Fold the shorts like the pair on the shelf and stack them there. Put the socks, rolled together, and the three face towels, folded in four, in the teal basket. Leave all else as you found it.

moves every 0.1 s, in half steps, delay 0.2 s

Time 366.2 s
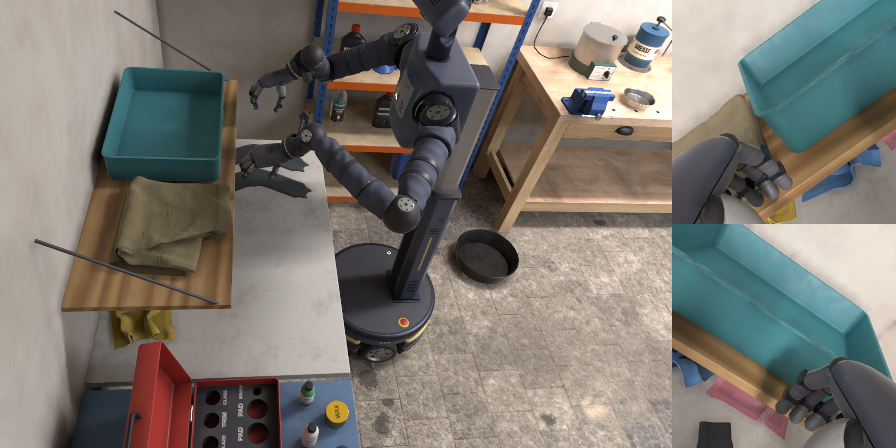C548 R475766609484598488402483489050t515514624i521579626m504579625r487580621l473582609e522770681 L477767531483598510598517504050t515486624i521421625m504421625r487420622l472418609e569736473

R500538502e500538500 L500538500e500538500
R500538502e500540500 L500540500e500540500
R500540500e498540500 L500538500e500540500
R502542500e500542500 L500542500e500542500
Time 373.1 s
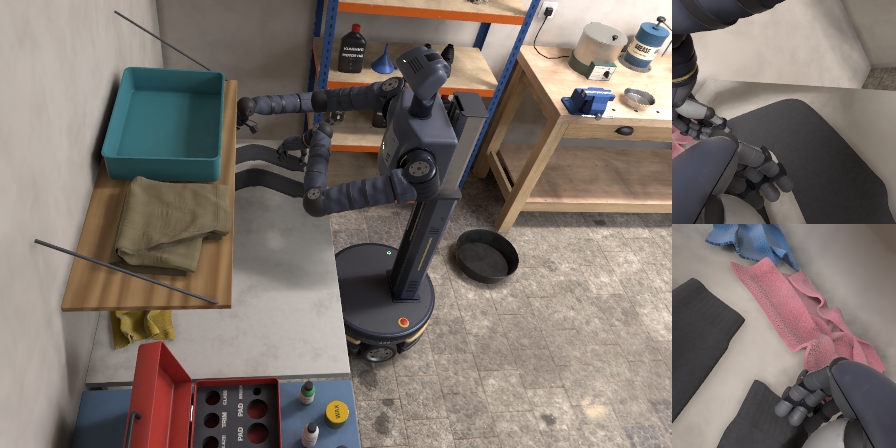C548 R431849638496600498418496443045t515517624i521576625m504577625r487578622l473579609e521810692 L500842639496600502590505456045t515483624i521423626m504423625r487422622l472421609e523804546

R495506497 L505528530500502500500
R493504497504500497500 L504526524
R495502497 L503520518
R497500496502498498500 L499512508
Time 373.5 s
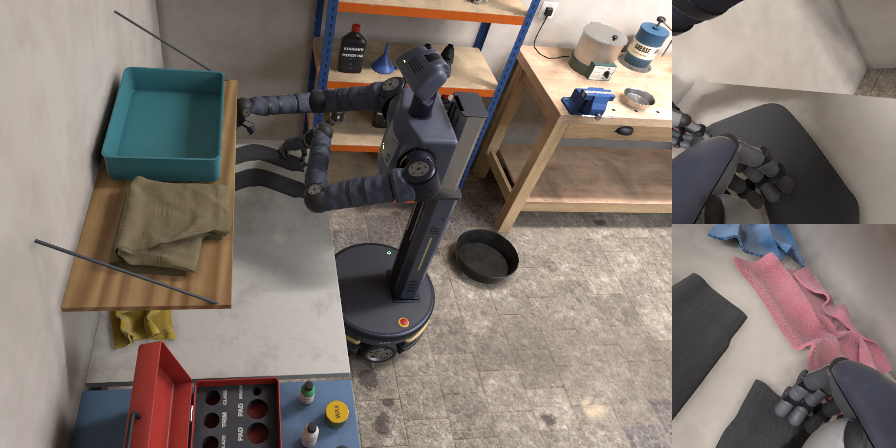C548 R430850638499600500418499442045t515517624i521576625m504577625r487578622l473579609e519809689 L501848646496600502589505455045t515483624i521423626m504423625r487422622l472421609e524806552

L501506504
R500500500
hold
hold
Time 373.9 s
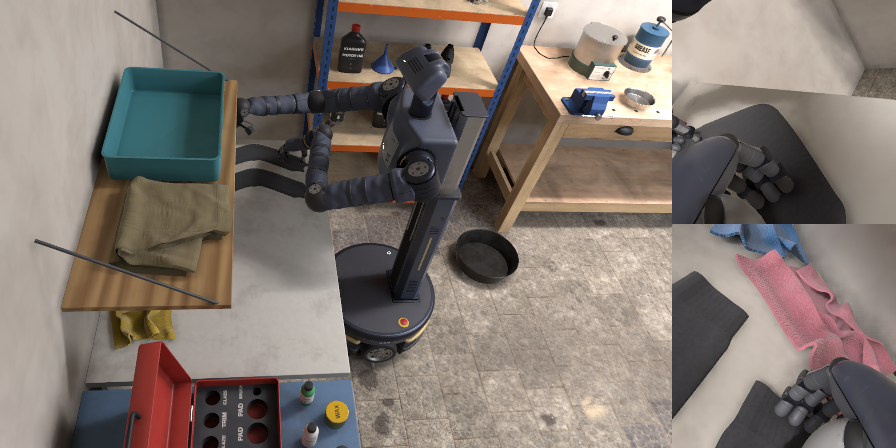C548 R430850637500600501419501442045t515517624i521576625m504577625r487578622l473579609e518809688 L501850647496600502589505455045t515483624i521423626m504423625r487422622l472421609e524807554

R500502500 L500502498
R500504500 L500504498
R500504500 L500506500
R500504500 L500508500
R500506500 L500508500
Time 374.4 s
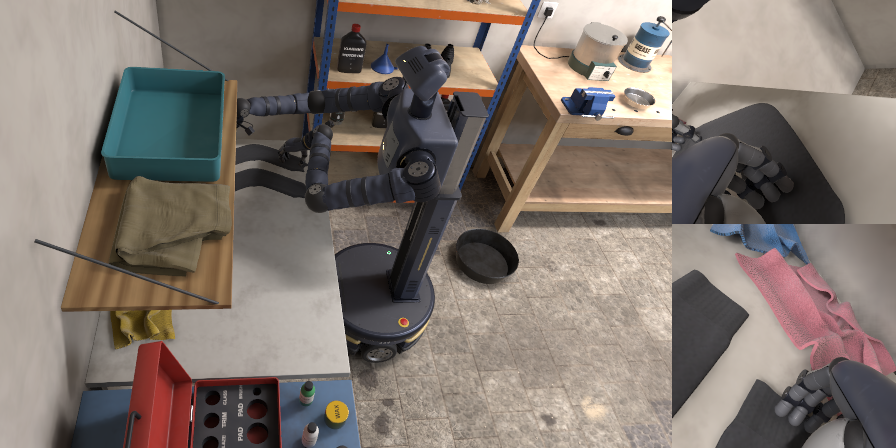C548 R430851637500600501419501442045t515517624i521576625m504577625r487578622l473579609e519809688 L501851647496600502589505455045t515483624i521423626m504423625r487422622l472421609e524807553

L500508500
R500506500
hold
R500506500
hold
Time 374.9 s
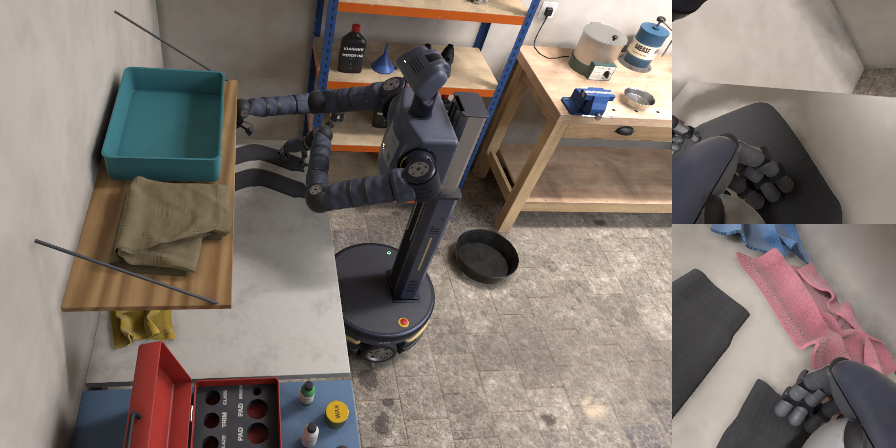C548 R430851637500600501419500442045t515517624i521576625m504577625r487578622l473579609e519809688 L501851647496600502589505455045t514483624i521423626m504423625r487422622l472421609e525807554

Ri500501501 Lt502500501
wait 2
R502508502t500505500i500494500m500495500r500495500l500496500 Lt501495500i500505500m500505500r500506500l500506500
R505508503 L496508501
R505508505t500505500i500493499m500495500r500495500l500496500 L494508501t501495500i500505500m500505500r500506499l500506500
R505508505t500505500i500493500m500495500r500495500l500496500 L490508502t501495500i500505500m500505500r500506499l500505500
R505510505i500494500m500495500r500495500l500496500 L490508502t501495500i500505500m500505500r500506500l500506500
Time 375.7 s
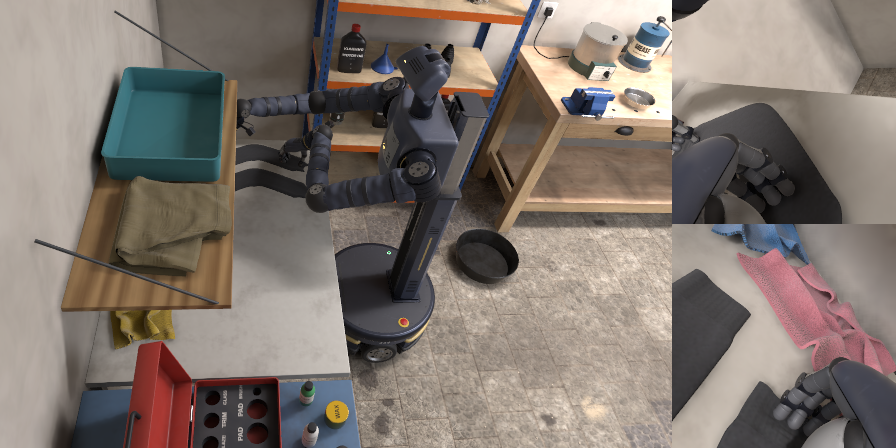C548 R430851637499600501419500442036t515520624i521571626m504572625r487573622l473576609e519810689 L501851647496600502589504455038t514481625i521428626m504428625r487428622l472426609e525807554

R505510505t500504500i500495500m500495500r500495500l500496500 L492508501t501495500i500506500m500505500l500505500
R505510505t500504500i500494500m500495500r500495500l500496500 L492506501t501494500i500506500m500505500r500505500l501505500
R505510505t500504500i500494500m500495500r500495500l500495500 L490508502t501494500i500506500m500505500r500505500l501505500
R505510505t501504500i500494500m500495500r500495500l500495500 L490508502t500494500i500506500m500505500r500505500l500505500
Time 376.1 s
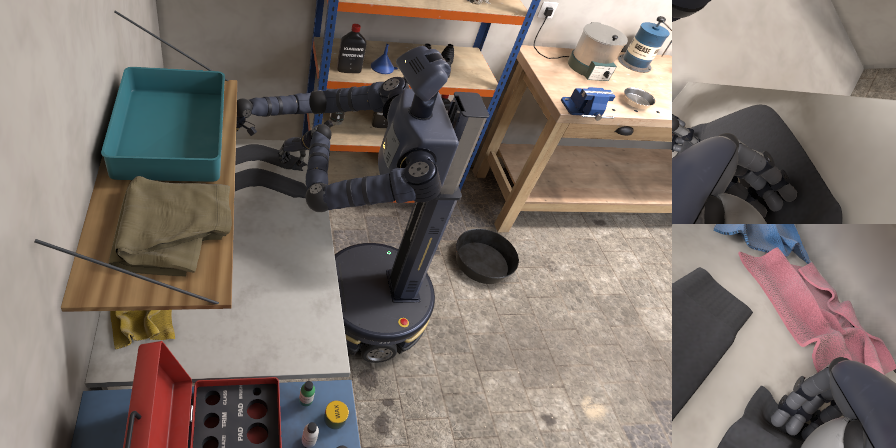C548 R431851638499600501419500442026t514525624i521565626m504566625r487567622l472571609e520810690 L500851648496600502589504455029t515478625i521435626m504434625r487434622l472433609e525807554

R505510505t501505500i500493499m500495500r500495500l500495500 L492508501t500493500i500506500m500505500r500505500l500505500
R505512505t501504500i500493499m500495500r500495500l500495500 L491508504t500493500i500506500m500505500r500505500l500505500
R505512505t500504500m500495500r500495500l500494500 L491506504t501493500i500506500m500505500r500505500l500505500
R505510505t500504500i500496500m500495500r500495500l500494500 L492506501t501492500i500506500m500505500r500505500l500505500
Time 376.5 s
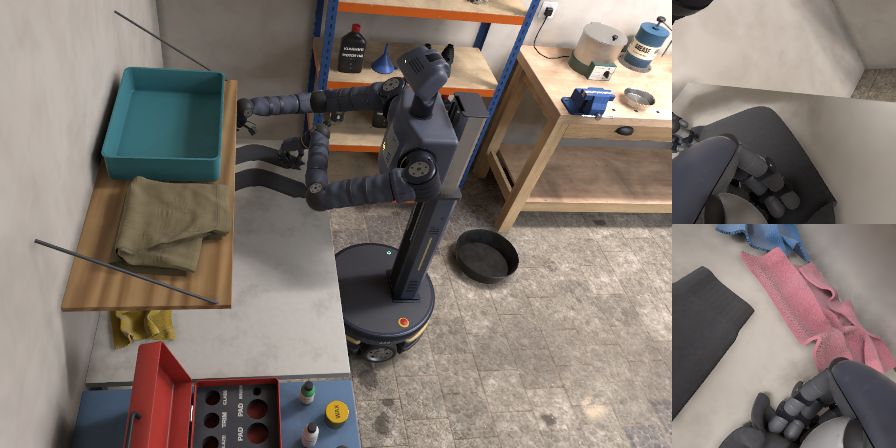C548 R432851639499600501419500442014t515530624i521557625m504560625r487561622l472565609e521811691 L499851648496600502589505455017t514473625i521442626m504440625r487441622l472439609e524807555

R505510505t500504500i500496500m500495500r500495500l500494500 L492508501t501492499i500507499m500505500r500505500l500505500
R505512505t500504500i500496500m500496500r500495500l500494500 L490508502t501492499i500507499m500505500r500506500l500505500
R505512507t500504500i500495500m500495500r500495500l500494500 L491506504t500493500i500506499m500505500r500506500l500505500
Rt500504500i500495499m500496500r500495500l500494500 Lt500494500m500505500r500506500l500505500
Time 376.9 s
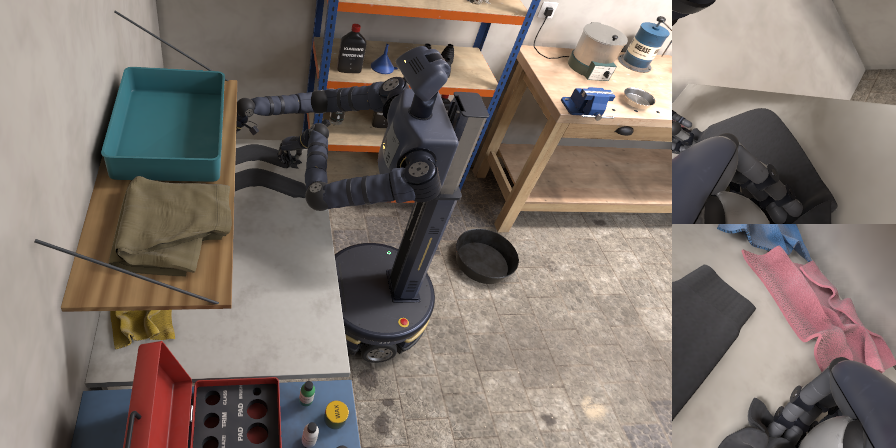C548 R433851640499600501419500442004t515535624i521553625m504554625r487555622l472557610e521811692 L497851649496600502589505455003t515466625i521449626m504446625r487447622l472445609e524807556

Rt500504500i500495499m500495500r500495500l501494500 L496508501t500493500m500505500l500504500
Rt500505500m500495500r500495500 Lt501492498i499504499m500502499
Rt500502500i500498500m500499500 Lt502483494i499509496m500504497
R501512504t501511496i499493497m500497498 L496508499t503475490i498514494m500506496
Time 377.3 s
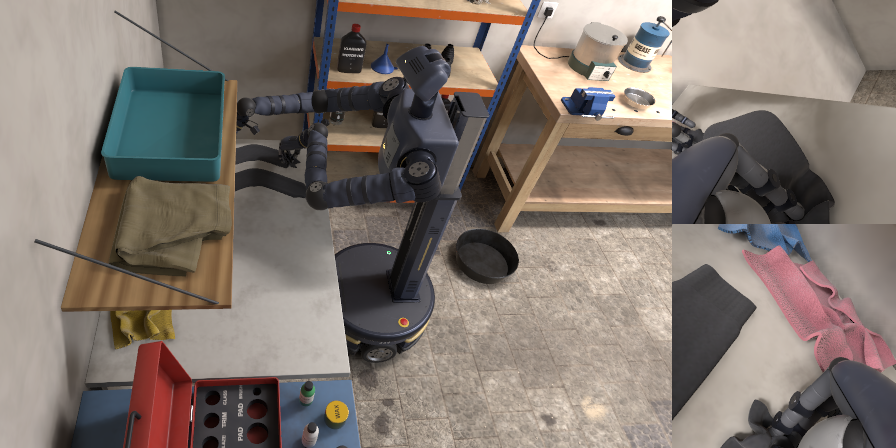C548 R434851640499600501419500442000t515537625i521551626m504550626r487549622l472550610e522811693 L497851649495600502589505455000t514463626i521450626m504450626r487452622l472450609e524807556

Rt502520492i499488495m501494497 Lt504472489i498515494m500507497
Rt503526489i499485493m501493496
Rm501493497 Lt505472489
R500510502
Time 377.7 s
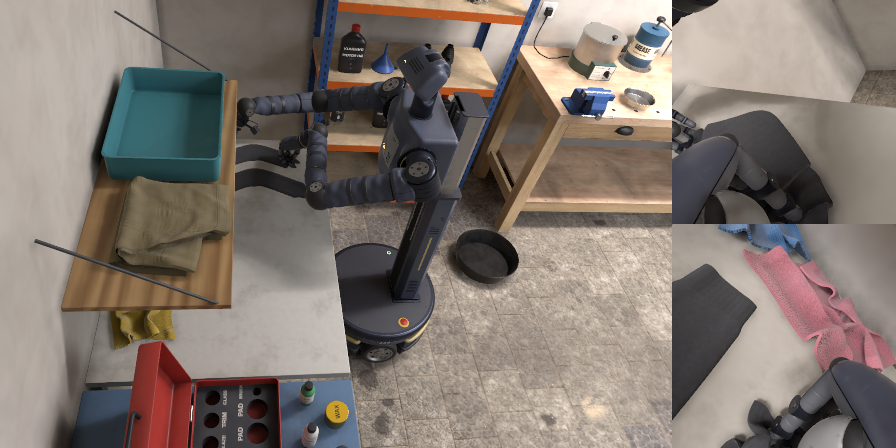C548 R434851640500600501419500442000t514537625i520549625m504549625r487547622l473549610e522811693 L497851649496600502589505455000t513462625i522452625m503452625r487453622l472451609e524807556

Rt505526490
hold
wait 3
R500508502498500500500 L498504498
R500504502496500503500 L498500498
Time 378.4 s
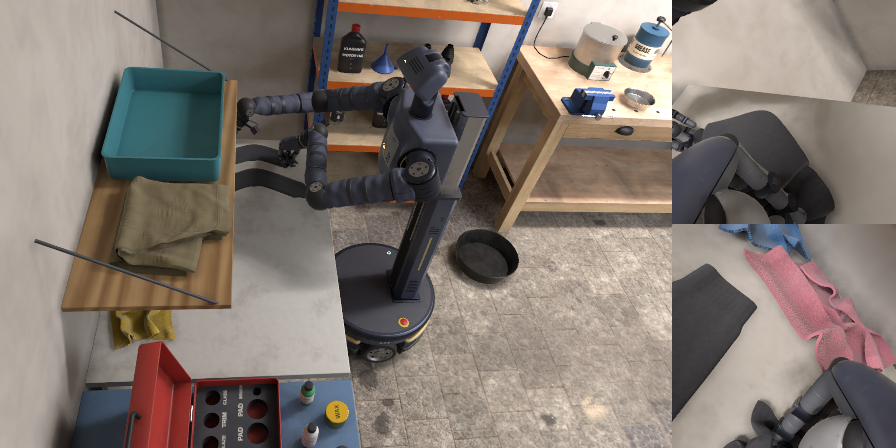C548 R434851640500600501419500442000t513537625i517550625m504549625r487547622l473549610e522811693 L497851649495600502589505455000t513456624i522456624m503450626r487453622l472451609e524807556

R500498502495500505500 L498494498m502508496
R502490502494500509500 L500486498
R504484499492500510500 L499482496
R504480497492500510500 L502480498i497510495
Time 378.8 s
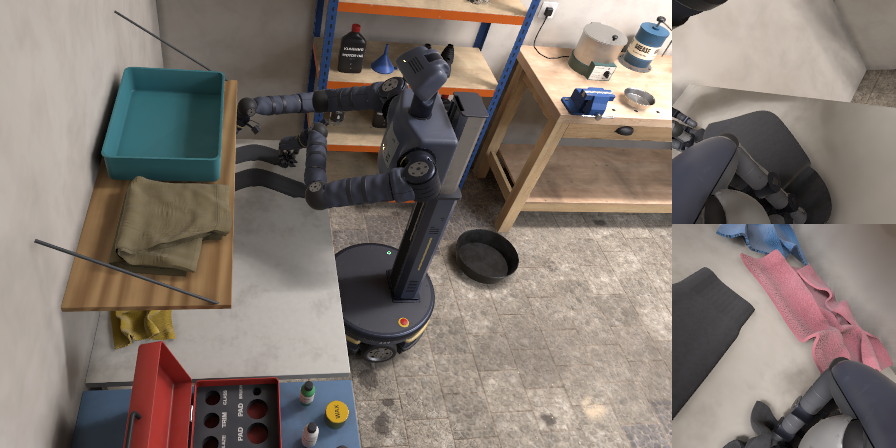C548 R434850640496600497419495442000t513537625i517550625m504549625r487547622l473549610e524812695 L496850649496600502589505455000t513455623i522455624m504449627r487453622l472451609e524806556

R502478498492502510500 L502480498
R502482500492500510500 L500480498
R500486500495500507500 L500486498
R500492500497500505500 L500492498t506482492m500509495
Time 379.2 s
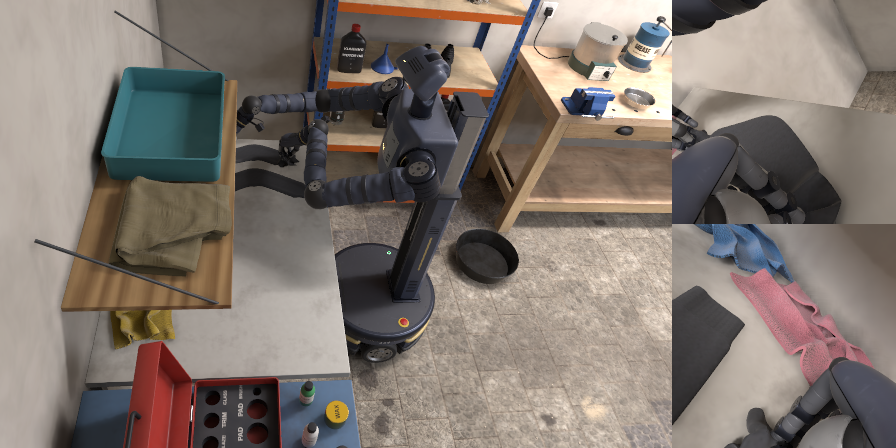C548 R434846639489599491419486443000t513537625i517550625m504549625r487547622l473549610e526813698 L496845648495600502589505455000t511453623i521455624m505449627r487453622l472451609e523804555

hold
Lt504496499i500500499m500504497r500496500l500498500
Lt504497499i500499500m501503497l501496500
Lt505495498i500501499m501504497r500497500
